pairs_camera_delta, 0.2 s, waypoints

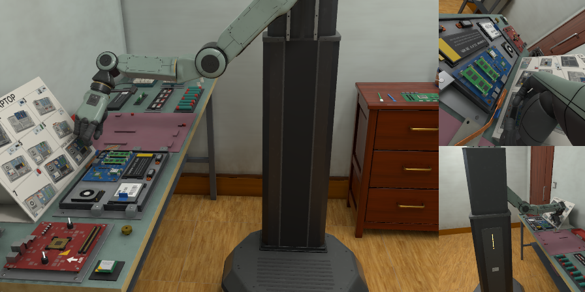R -414 -11 1430, -23 87 44, -16 41 -90, 17, tips 22 31 128, 23 81 131, 8 52 90, -14 49 80. Base. Camera 618, -4 -91 -41

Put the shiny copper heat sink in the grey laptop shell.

position x=+2 y=+6 z=+2 rotation rx=+0.5 ry=-0.9 rz=-0.4 grip=+1 thumb thumb_x=+0 thumb_y=-1 thumb_z=+0 index index_x=+0 index_y=+0 index_z=-1 middle middle_x=+0 middle_y=+0 middle_z=+0 ring ring_x=+0 ring_y=+0 ring_z=+0 | base forward=+0 left=+0 turn_left=+0.0
